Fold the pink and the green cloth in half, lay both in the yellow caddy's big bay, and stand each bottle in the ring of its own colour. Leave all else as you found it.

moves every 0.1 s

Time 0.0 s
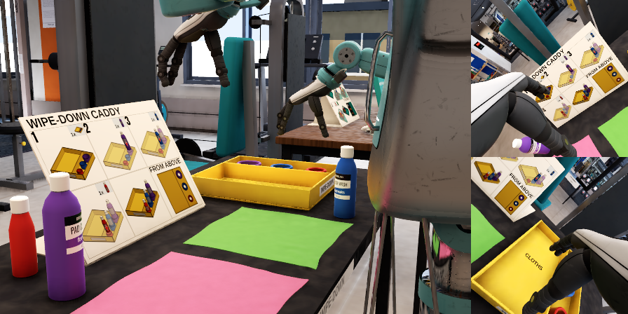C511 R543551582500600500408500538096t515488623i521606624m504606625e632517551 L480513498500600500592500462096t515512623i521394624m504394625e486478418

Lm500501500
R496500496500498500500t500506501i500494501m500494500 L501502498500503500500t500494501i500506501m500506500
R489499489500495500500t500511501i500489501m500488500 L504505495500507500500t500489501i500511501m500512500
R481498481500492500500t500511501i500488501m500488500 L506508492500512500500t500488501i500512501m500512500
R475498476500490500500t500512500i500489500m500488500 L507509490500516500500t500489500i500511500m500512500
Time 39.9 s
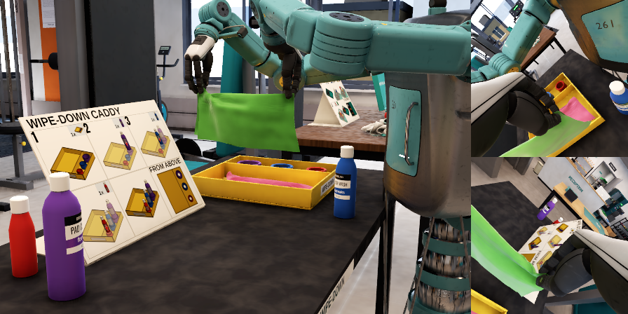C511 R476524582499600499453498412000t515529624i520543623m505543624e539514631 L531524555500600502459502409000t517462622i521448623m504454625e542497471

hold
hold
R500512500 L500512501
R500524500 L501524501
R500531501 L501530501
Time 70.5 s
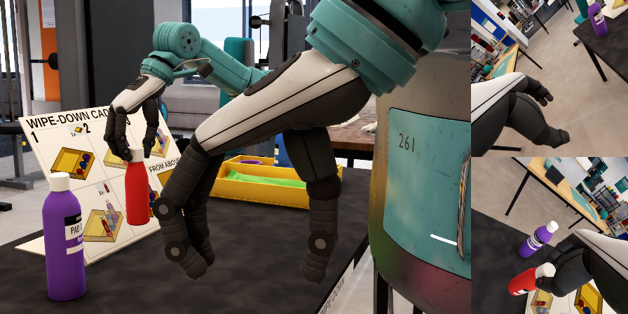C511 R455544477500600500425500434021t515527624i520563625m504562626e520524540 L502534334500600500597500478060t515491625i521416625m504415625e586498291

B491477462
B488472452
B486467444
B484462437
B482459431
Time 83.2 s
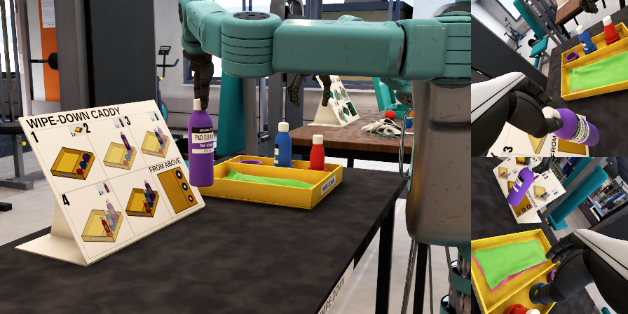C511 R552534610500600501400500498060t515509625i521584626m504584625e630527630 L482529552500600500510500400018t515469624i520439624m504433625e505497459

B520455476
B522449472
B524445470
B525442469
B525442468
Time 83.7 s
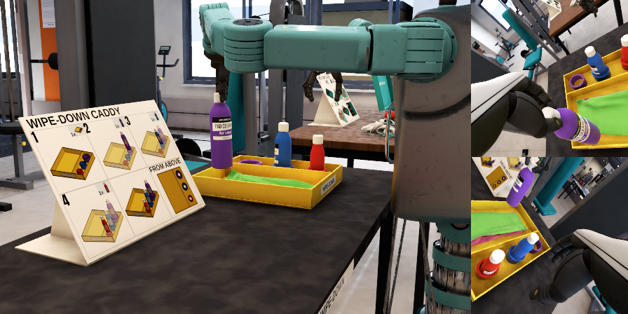C511 R566534646500600500400500508060t515509625i521584626m504584625e648527659 L491529595500600500500500400018t515469624i520439624m504433625e505497503

B524444469
B522448472
B520453475
B517461479
B513471484
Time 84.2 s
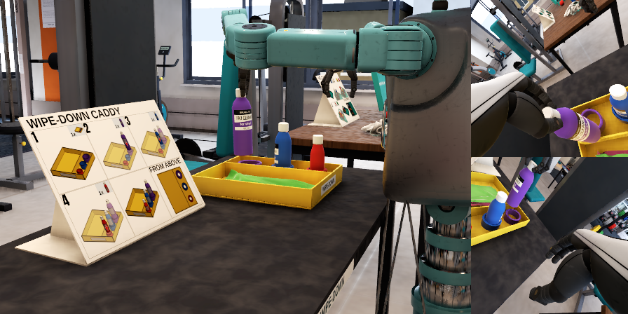C511 R587534683500600500402500519060t515509625i521584626m504584625e668527686 L506529641500600499489499401018t515469624i520439624m504433625e510497546

B508481489
B504492495
hold
hold
hold
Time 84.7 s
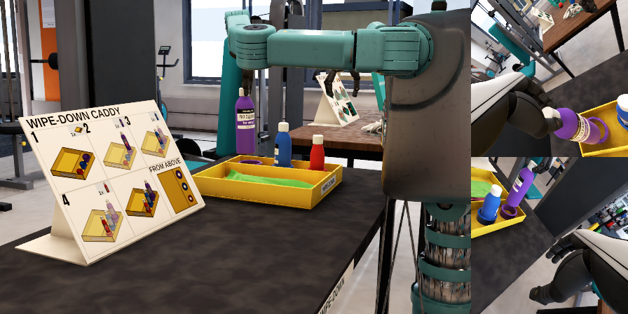C511 R589534687500600500402500521060t515509625i521584626m504584625e672527690 L508529645500600500487500401018t515469624i520439624m504433625e511497553

hold
hold
hold
hold
hold
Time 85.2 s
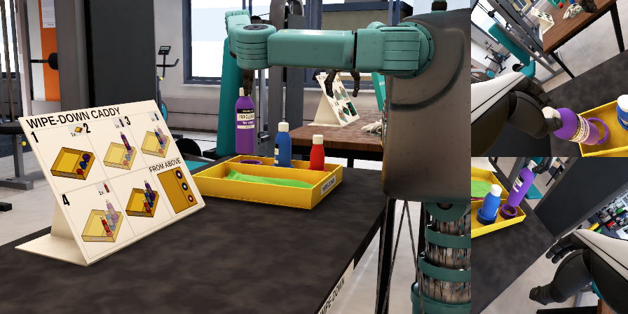C511 R589534687500600500402500521060t515509625i521584626m504584625e672527690 L508529646500600500487500401018t515469624i520439624m504433625e511497553

hold
hold
hold
Lt502470487m501512495
hold
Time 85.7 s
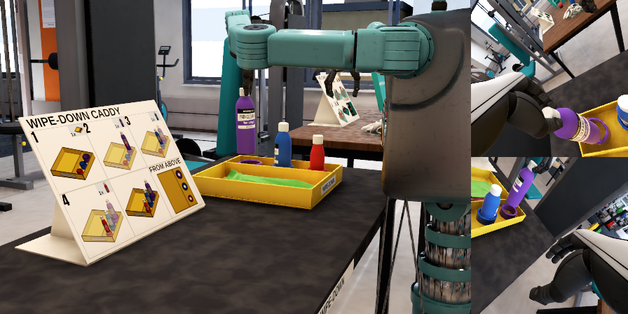C511 R589534687500600500402500521060t515509625i521584626m504584625e672527690 L508529646500600500487500401018t515469624i520439624m504433625e511497553

hold
hold
hold
hold
L503501500
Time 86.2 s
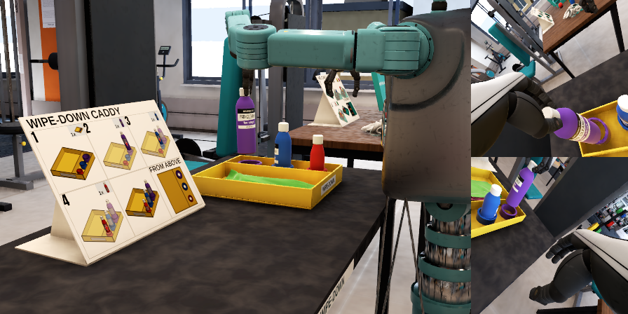C511 R589534687500600500402500521060t515509625i521584626m504584625e672527690 L508529646500600500487500401018t515469624i520439624m504433625e511497553

L505503501501500501500
L506504501
L506504501500500501500
L506505501500500501500
L506504501501500501500
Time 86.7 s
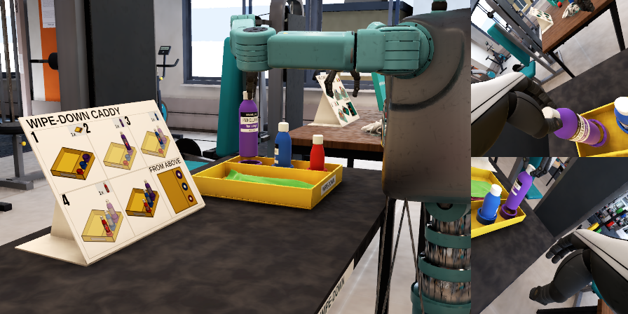C511 R589534687500600500402500521060t515509625i521584626m504584625e672527690 L511532647498600501487500401018t515469624i520439624m504433625e511499553

L506504501501500501500
L506504501
L503506501
L501509500
L500511500
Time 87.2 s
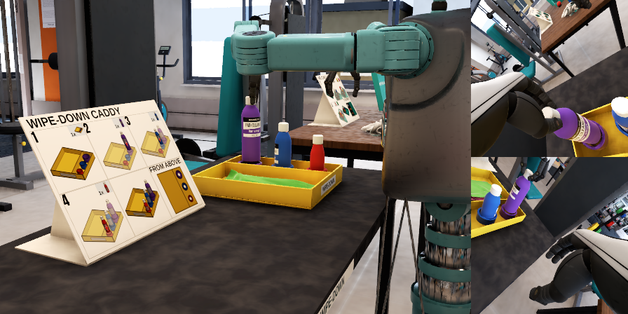C511 R589534687500600500402500521060t515509625i521584626m504584625e672527690 L513537647498600501487501401018t515469624i520439624m504433625e511501552

L500510500500500501500
L500505500
hold
hold
L501504500
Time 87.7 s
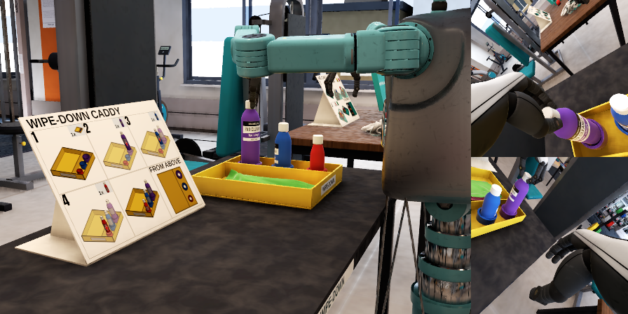C511 R589534687500600500402500521060t515509625i521584626m504584625e672527690 L513539647497600501487501401018t515469624i520439624m504433625e511502552

L501510500t502470487i501517494
L500512499
L500512499
L500511500
L501511500
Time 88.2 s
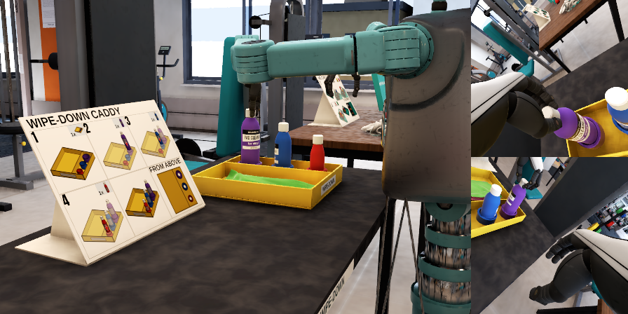C511 R589534687500600500402500521060t515509625i521584626m504584625e672527690 L513546647497600501487501401018t514469624i523440624m504432625e511506551

L500506500
L500501500
hold
hold
Lt502485495i498507497m500507497
L500499500t501500500i500500501m500501500
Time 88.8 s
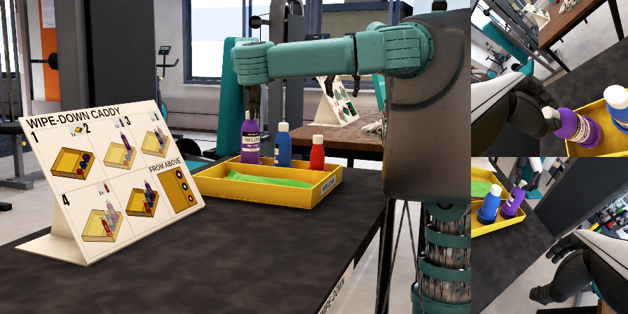C511 R590534687500600500402500521060t515509625i521584626m504584625e672527690 L513547647497600501487501401019t514469624i522440624m504432625e511507551

L500498500t500501500i500499500m500499500
L500495500t500501500i501499500m500498500
L500488500t500501500i500498500m500498500
L501480500t500502500i500497500m500497500
L501470499t500510500i500490500m500492500e499482501
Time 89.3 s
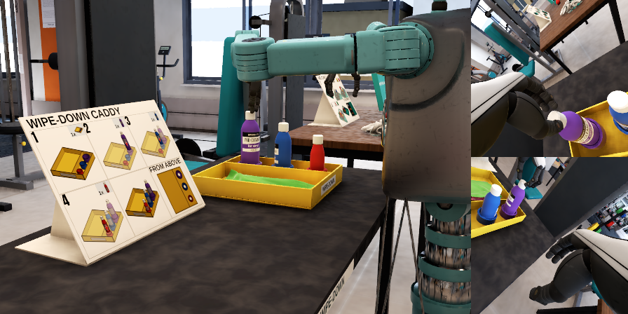C511 R590534687500600500402500521060t515509625i521584626m504584625e672527690 L513541647497600501487501401026t514473624i523436625m504428625e511504552

L502463497t501516499i499484500m500487500e499478499
L507462487500497499500t501517500i499482501m500485500
L514466476500495499500t501511500i499487500m500491500
L520477465500492499500i499493500m500497500
L524487458499491498500t500501500m500502500
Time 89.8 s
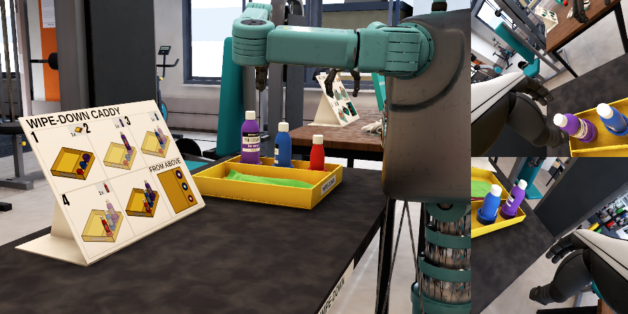C511 R590534687500600500402500521060t515509625i521584626m504584625e672527690 L519525638497600502494501400060t515491624i522417625m504414625e509495544

L525492456499491498500
L524493458499491498500
L520495466499492498500e500493472
L515496475499495499500
L508498487499498499500
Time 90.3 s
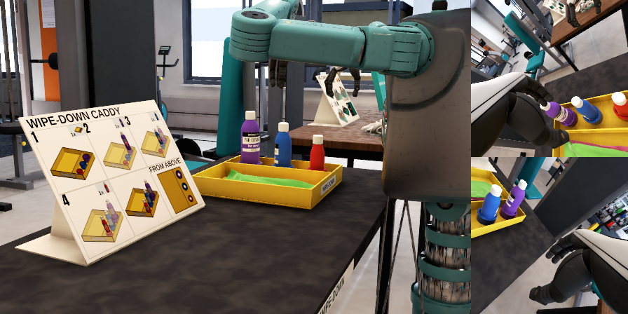C511 R590534687500600500402500521060t515509625i521584626m504584625e672526690 L530521617499600501509501400060t515491624i521416625m504416625e508492528

L503500496
hold
L500500500500500500500
hold
hold
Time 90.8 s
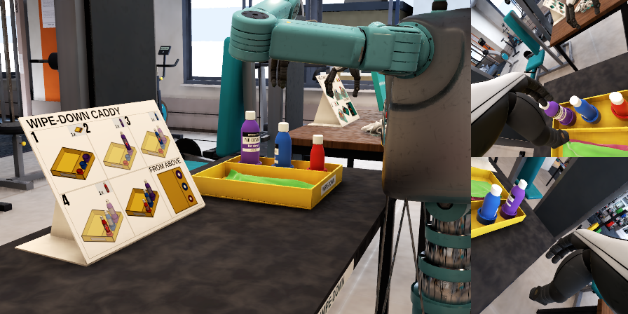C511 R590534687500600500402500521060t515509625i521584626m504584625e672526690 L531521617500600500509500400060t515491624i521416625m504416625e508492527

hold
hold
hold
hold
hold
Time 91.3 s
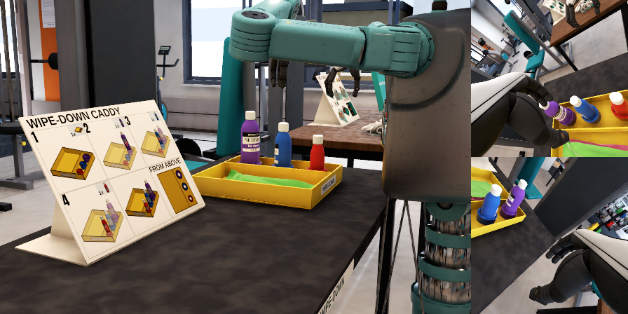C511 R590534687500600500402500521060t515509625i521584626m504584625e672526690 L531521617500600500509500400060t515491624i521416625m504416625e508492527

done
